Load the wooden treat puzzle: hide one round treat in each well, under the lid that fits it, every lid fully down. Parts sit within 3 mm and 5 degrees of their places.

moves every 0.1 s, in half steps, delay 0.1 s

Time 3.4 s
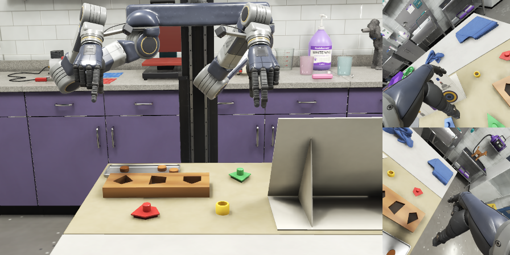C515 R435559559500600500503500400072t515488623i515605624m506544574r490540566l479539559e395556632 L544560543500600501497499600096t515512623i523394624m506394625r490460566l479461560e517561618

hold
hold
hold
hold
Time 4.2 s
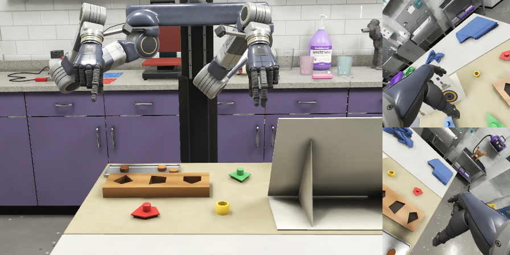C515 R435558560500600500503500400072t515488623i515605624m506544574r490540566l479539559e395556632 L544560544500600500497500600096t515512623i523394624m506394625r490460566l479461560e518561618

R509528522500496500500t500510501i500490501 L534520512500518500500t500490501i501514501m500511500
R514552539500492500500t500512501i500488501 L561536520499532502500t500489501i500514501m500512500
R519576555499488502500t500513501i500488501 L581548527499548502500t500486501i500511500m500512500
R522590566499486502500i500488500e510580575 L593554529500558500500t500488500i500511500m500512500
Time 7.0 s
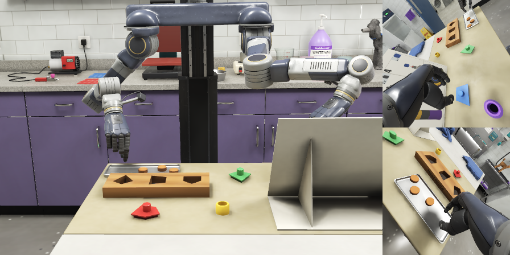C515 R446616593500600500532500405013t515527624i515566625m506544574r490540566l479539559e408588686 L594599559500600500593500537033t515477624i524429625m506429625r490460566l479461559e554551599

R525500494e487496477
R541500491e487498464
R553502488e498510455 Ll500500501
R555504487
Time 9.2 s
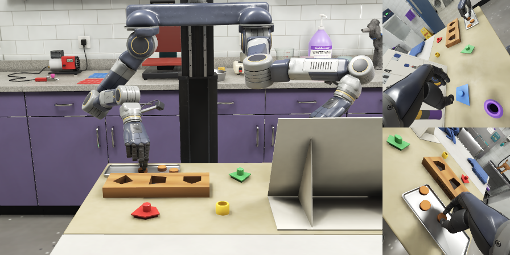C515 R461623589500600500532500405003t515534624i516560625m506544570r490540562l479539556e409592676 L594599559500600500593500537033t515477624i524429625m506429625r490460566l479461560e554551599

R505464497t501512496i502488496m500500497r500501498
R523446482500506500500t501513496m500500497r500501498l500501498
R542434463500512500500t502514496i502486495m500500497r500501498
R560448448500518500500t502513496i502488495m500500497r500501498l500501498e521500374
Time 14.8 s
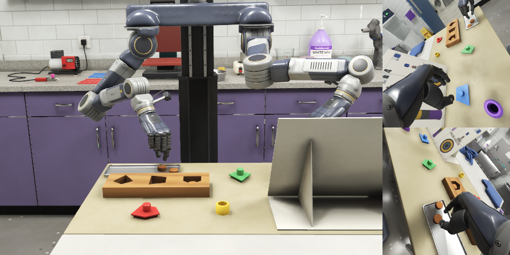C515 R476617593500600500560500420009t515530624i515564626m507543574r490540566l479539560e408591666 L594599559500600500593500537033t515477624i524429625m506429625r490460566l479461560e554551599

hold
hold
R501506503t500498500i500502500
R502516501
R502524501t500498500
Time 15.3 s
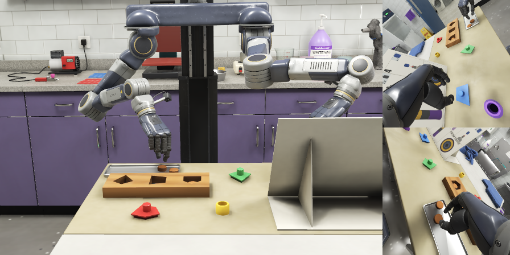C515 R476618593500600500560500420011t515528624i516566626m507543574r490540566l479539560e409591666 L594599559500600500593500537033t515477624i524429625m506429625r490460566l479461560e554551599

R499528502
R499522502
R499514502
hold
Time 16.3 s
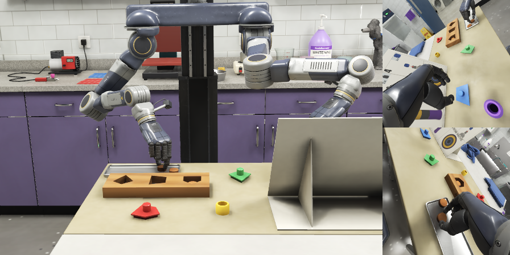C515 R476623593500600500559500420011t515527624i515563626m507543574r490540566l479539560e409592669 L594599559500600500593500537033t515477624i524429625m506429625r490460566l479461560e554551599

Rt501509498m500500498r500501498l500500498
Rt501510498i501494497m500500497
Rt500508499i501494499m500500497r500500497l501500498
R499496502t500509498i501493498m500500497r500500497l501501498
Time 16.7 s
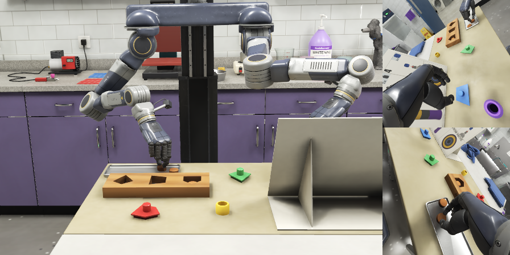C515 R476623593500600500559500420005t515531624i516558624m507543572r490541564l479539558e409592668 L594599559500600500593500537033t515477624i524429625m506429625r490460566l479461560e554551599

R499488502t500510498i501492498m500500497l501501498
R502474501t501511497i501491497m500500497r500501497l500500498
R500452487t501512497i501490497m500500497l500500498
R499432466t502512496i502488496m500500497r500501497l500500498
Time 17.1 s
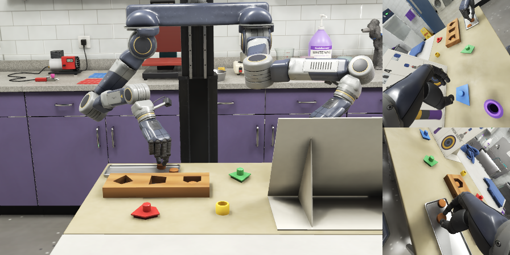C515 R476619592500600500560500420004t515532624i516558625m507544568r490541561l479540555e409591665 L594599559500600500593500537033t515477624i524429625m506429625r490460566l479461560e554551599

R499436434t502513495i502487495l500501498e492476404
R498458400t502514495i503486494m500501498r500501498l500501498e492462392
R499480384t502516495i503485494m500501498r499501498e498460398
R499494386499500497500i503485494l500501499e508464414
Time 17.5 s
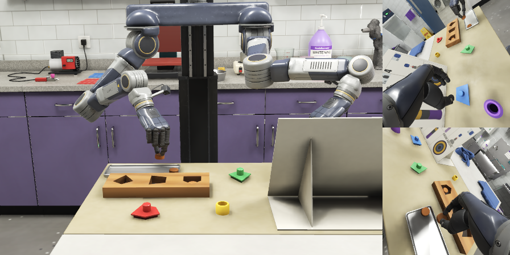C515 R476608578499600501560501420004t515532624i516558625m507544566r490542558l479540553e408586648 L594598559500600500593500537033t515477624i524429625m506429625r490460566l479461560e554551599

R497504402t502518494i502484493m500500498l500501499e512472434
R497514427r500501499l500501499
R498520457
R497524484
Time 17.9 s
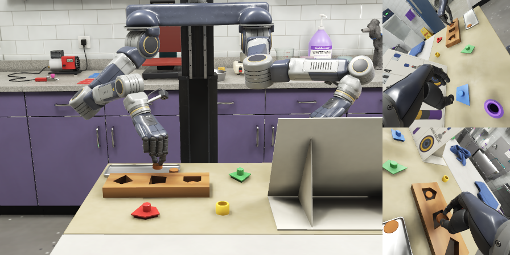C515 R476610555500600501560501420004t514533624i516558625m507545563r490543557l478542552e411580632 L594599559500600500593500537033t515477624i524429625m506429625r490460566l479461560e554551599

R498518499t503515495i502486495r500500499
R499508502t502509497i501492497m500501499l500500499
Rt502507498i501494498
hold
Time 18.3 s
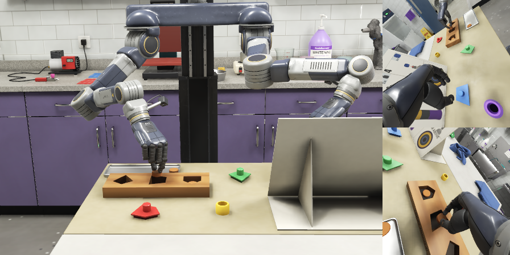C515 R475613554501600500560500420004t514533624i516558625m507545563r490543556l478542551e411581633 L594599559500600500593500537033t515477624i524429625m506429625r490460566l479461560e554551599

hold
hold
R501506503500492500500
R501514503500486500500
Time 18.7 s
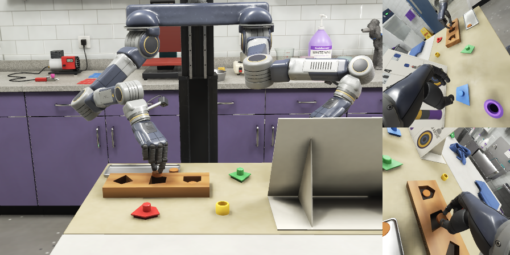C515 R476613554500600500562500421004t515532624i517558625m507546562r490543556l478542551e411581633 L594599559500600500593500537033t515477624i524429625m506429625r490460566l479461560e554551599

R499528502500488500500
R499536502499492502500
R499530502
R501518503
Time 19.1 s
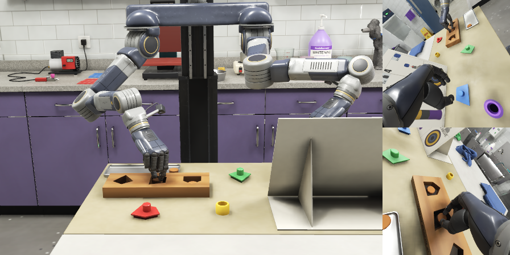C515 R475620554500600500567500425004t515532624i517558625m507546562r490543556l478542551e412583634 L594599559500600500593500537033t515477624i524429625m506429625r490460566l479461560e554551599

R499508502
R499502502
hold
hold
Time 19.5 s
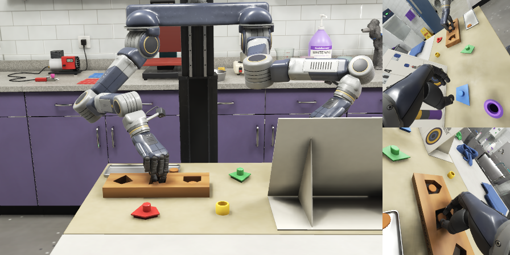C515 R475621554500600500566500425005t515532624i517558625m507546562r490543556l478542551e413584635 L594599559500600500593500537033t515477624i524429625m506429625r490460566l479461560e554551599

Rt501506498i500495498m500499501r500500501l501500501
Rt501503499i500499499m499501503r500499504l501499504
Rt501499500i499504500m499499509r500498509l501498506
Rt500497501i499505501m500499507r500499506l501498507
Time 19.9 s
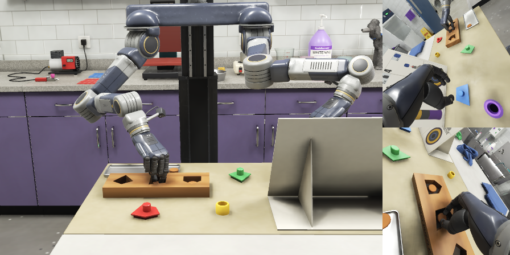C515 R475621554500600500566500425005t515533624i516559625m506545566r490541560l478541554e413584635 L594599559500600500593500537033t515477624i524429625m506429625r490460566l479461560e554551599

R501490503i499505501
R501476503m500500502r500500502l500499503e492486491
R502464507m500500502r500500502
R504458518499502497500m500500502
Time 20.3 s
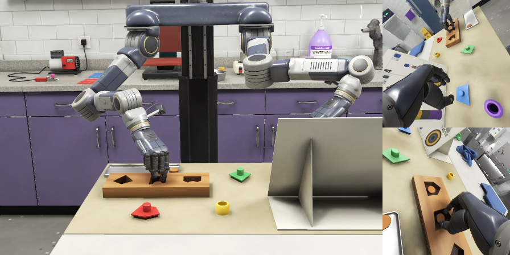C515 R476617555500600500566500425010t515529625i515564626m506544571r490541565l478539559e411582633 L594599559500600500593500537033t515477624i524429625m506429625r490460566l479461560e554551599

R514462545501510498500m500500502r500499501
R526476580500522500500i500499500m500500502r500499501
R533490602499532502500e511538550
R536498607500536500500m500500501e521544551
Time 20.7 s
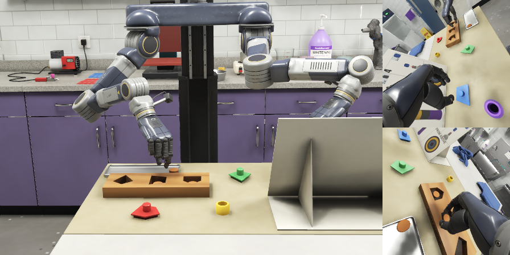C515 R480611570500600499554500416010t515529625i515564626m507544573r490540566l478539560e412587641 L594599559500600500593500537033t515477624i524429625m506429625r490460566l479461560e554551599

R531506595500532500500e526542547
R523514571502524501500e526534541
R513520542502514501500
R506524519
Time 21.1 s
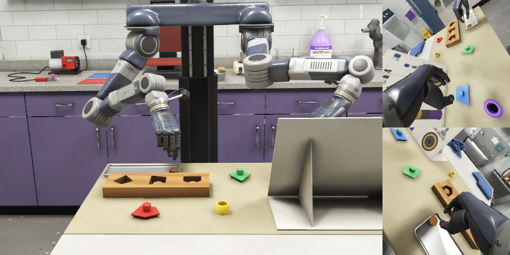C515 R486614585500600499538499407010t515529625i515564626m507544574r490540566l478539560e417595651 L594598559500600500593500537033t515477624i524429625m506429625r490460566l479461560e554551599

R502518507
R499508502
R501502503500500500500
hold
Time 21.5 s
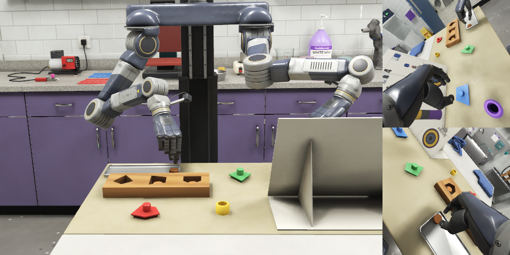C515 R486616586500600500537500407010t515529625i515564626m507544574r490540566l478539560e417595653 L594599559500600500593500537033t515477624i524429625m506429625r490460566l479461560e554551599

hold
hold
R499508502t501498500i500503500
R499516502
R499524502t500498500
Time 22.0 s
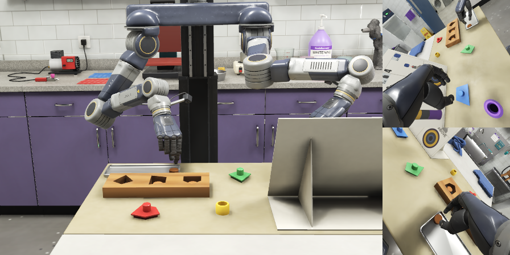C515 R486617586500600500537500407010t515529625i515564626m507544574r490540566l478539560e417596654 L594599559500600500593500537033t515477624i524429625m506429625r490460566l479461560e554551599

R499528502
R499522502
R501514503
hold
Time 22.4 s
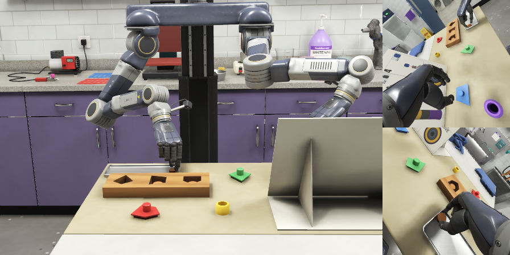C515 R486623586500600500537500407013t515527625i515566626m507544574r490540566l478539560e417596657 L594599559500600500593500537033t515477624i524429625m506429625r490460566l479461560e554551599

R499500502
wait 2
Rt500502500i500494500
hold
Rt500505499i500496499
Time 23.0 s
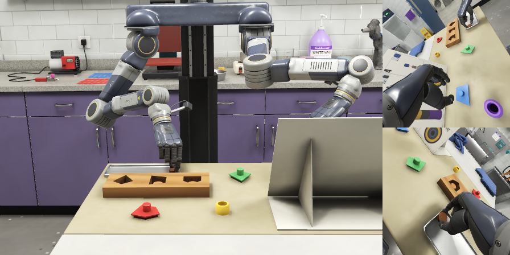C515 R486623586500600500537500407012t515527625i515564626m507544574r490540566l478539560e417596657 L594599559500600500593500537033t515477624i524429625m506429625r490460566l479461560e554551599

Rt501510497i501494497m500500499r500500499l501500499
Rm500500497r500500498l501501498
Rt501510498i501493498r500500497
R499500502i501494499m500500497r500500497l500500498
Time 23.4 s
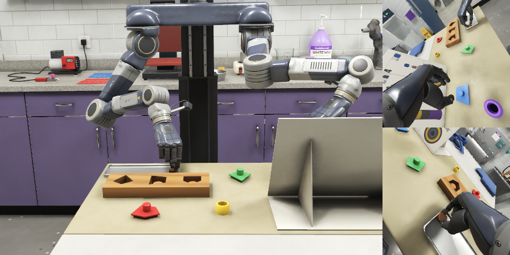C515 R486623586500600500537500407005t515533623i516561624m507544572r490540564l479540558e417596657 L594599559500600500593500537033t515477624i524429625m506429625r490460566l479461560e554551599

R499496502t501509498i501492498m500500497r500500497l500500498
R499488502t501509498i501491498m500500497l500500498
R499476502t501510497i501490497m500500497r500501498l500501498
R489458494500504500500t501507498i501494498m500500497r500500497l501501498
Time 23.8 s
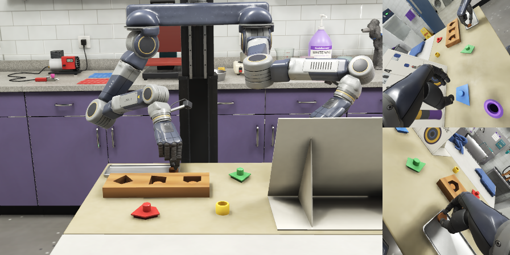C515 R486621586500600500537500407004t515534624i516560625m507544568r490540561l479540555e417596656 L594599559500600500593500537033t515477624i524429625m506429625r490460566l479461560e554551599

R475438479500512500500m500500497r500500497l501501498
R454438461500518500500m500500497r500501497l500501498e488480454
R431454441500524500500m500500497l500500498e477474461
R414472429500530500500m500501498l500500498e480476472
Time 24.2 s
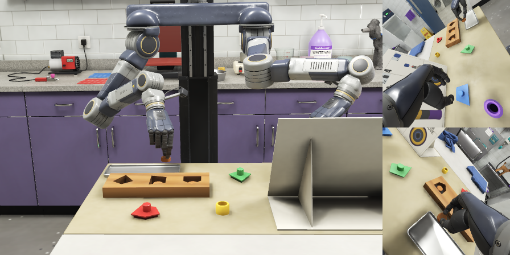C515 R476609577500600500525500403004t515534624i516560625m507544564r490541558l478541553e415592648 L594599559500600500593500537033t515477624i524429625m506429625r490460566l479461560e554551599

R409488425500530500500r500501499l500501498e483480482
R412498428500528500500t501508498i501493498e484482484
R421504433499526502500t501510497i501491497r499501499e489482484
R436508447497520501500t501512496i502489496r499501499e494488487
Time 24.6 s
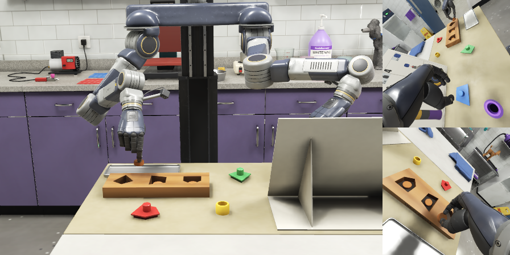C515 R457608561500600501503501400004t515534624i516560625m507545563r490542557l478542551e412588644 L594598559500600500593500537033t515477624i524429625m506429625r490460566l479461560e554551599

R454512461497514501500t501514495i502487495e496494492
R472518478500510500500t502516495i503485495m500500499
R490520492t501510497i501491497
R499516502t501506498i500494498
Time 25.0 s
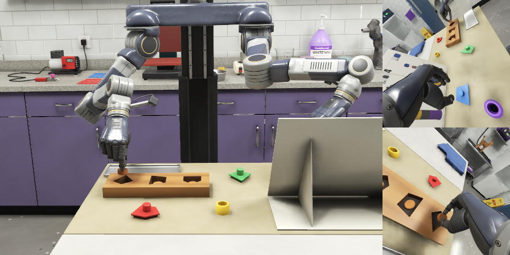C515 R450611555500600501496501400004t515534624i517560625m507545563r490543556l478542551e411588643 L594599559500600500593500537033t515477624i524429625m506429625r490460566l479461560e554551599

R501506504497500501500
hold
R501500503
hold
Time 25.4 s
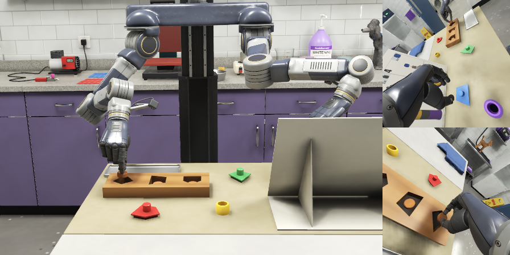C515 R450613555500600500496500400004t515534624i516560625m507545562r490543556l478542551e412589644 L594599559500600500593500537033t515477624i524429625m506429625r490460566l479461560e554551599

hold
hold
R503508503
R503518503
R501528504
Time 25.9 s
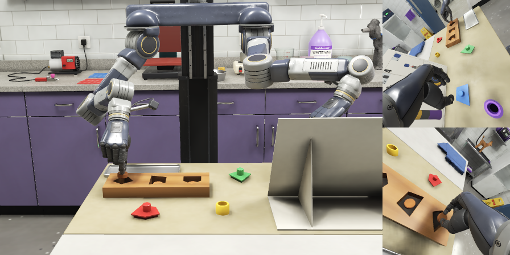C515 R451614555500600500496500400004t515534624i516560625m507545562r490543556l478542551e413590645 L594599559500600500593500537033t515477624i524429625m506429625r490460566l479461560e554551599

R501534504
R499528502
R501516503
R501506503
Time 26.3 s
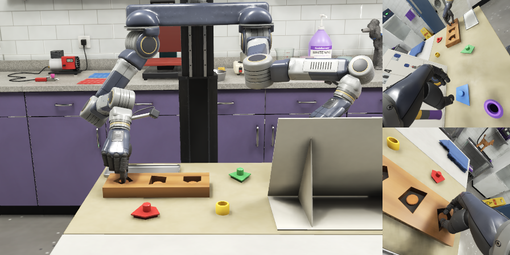C515 R451621555500600500496500400004t515534624i516560625m507545562r490543556l478542551e415592648 L594599559500600500593500537033t515477624i524429625m506429625r490460566l479461560e554551599

hold
hold
hold
Rt501504499i501496499m500500502r500499502l500499501
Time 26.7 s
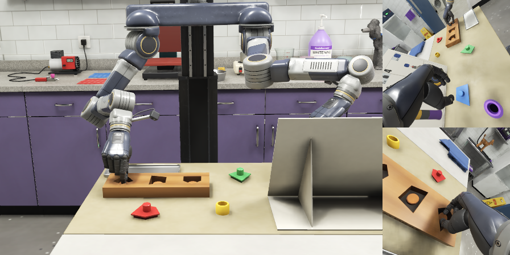C515 R451621555500600500496500400004t515534624i516560625m507545562r490543556l478542551e415592648 L594599559500600500593500537033t515477624i524429625m506429625r490460566l479461560e554551599

Rt501499500i500501500m499498507r500499504l501498505
Rt500495501i499504501m499499507r500498508l501497506
Rt500494501i499505501m499499509l501498506
Rr500499505l500499504
Rt500498500i500501500m500499503
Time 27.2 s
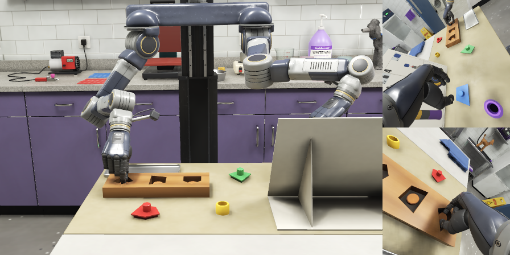C515 R451621555500600500496500400010t515529624i515565626m506543571r490540564l479539558e415592648 L594599559500600500593500537033t515477624i524429625m506429625r490460566l479461560e554551599

Rm500500502r500500502l500500502
R500496500
R500484500
R499466502e485482482
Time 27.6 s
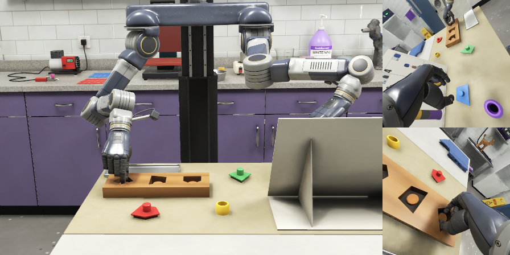C515 R451621555500600500496500400011t515528624i515565626m506543574r490540566l478539560e415592648 L594599559500600500593500537033t515477624i524429625m506429625r490460566l479461560e554551599

R499446502
R501434503
R501444503
R501464503
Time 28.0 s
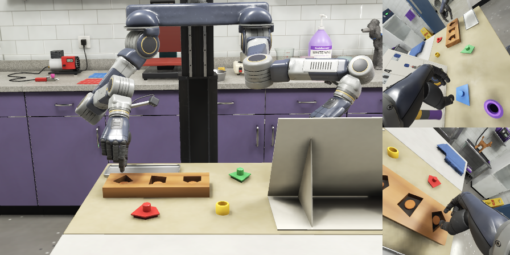C515 R451608555500600500496500400011t515528624i515565626m506543574r490540566l478539560e411587642 L594599559500600500593500537033t515477624i524429625m506429625r490460566l479461560e554551599

R501482503
hold
R499498502
hold
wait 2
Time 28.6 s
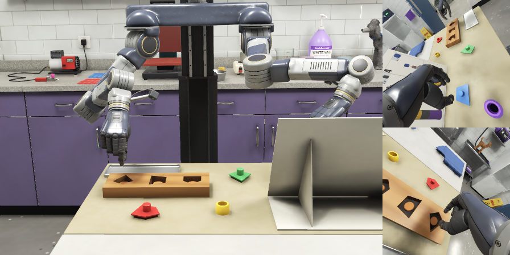C515 R451606555500600500496500400011t515528624i515565626m506543574r490540566l478539560e411586641 L594599559500600500593500537033t515477624i524429625m506429625r490460566l479461560e554551599

Rt500499500i500502500
Rt500491502i500512502m500501512
Rt500476502i501525502m499513534
Rt500466499i504532499m498544547
Rt500469497i506527497m498557537
Ri507516497m501547517
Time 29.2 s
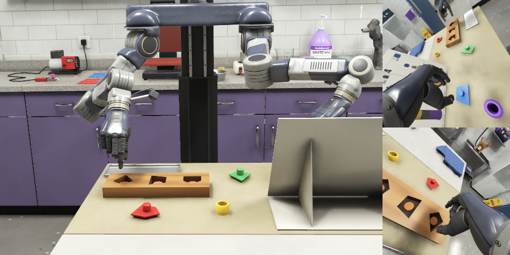C515 R451606555500600500496500400051t515507626i517589628m505556609r490540566l478539560e411586641 L594599559500600500593500537033t515477624i524429625m506429625r490460566l479461560e554551599

Ri505507498m502526502
hold
hold
R506498487500496500500t500510501i500495500m500494499
